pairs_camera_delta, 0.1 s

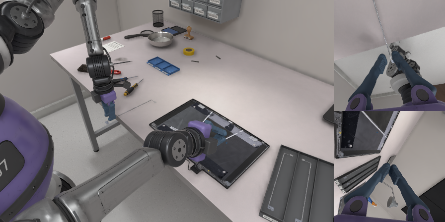R 141 65 622, 68 -4 73, 16 -97 -20, 0. L -218 14 895, 2 76 65, 63 50 -60, 14. Camera 613, -1 -76 -65

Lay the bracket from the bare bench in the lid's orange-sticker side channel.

R: position x=+0 y=+0 z=+0 | L: position x=+0 y=+6 z=+5
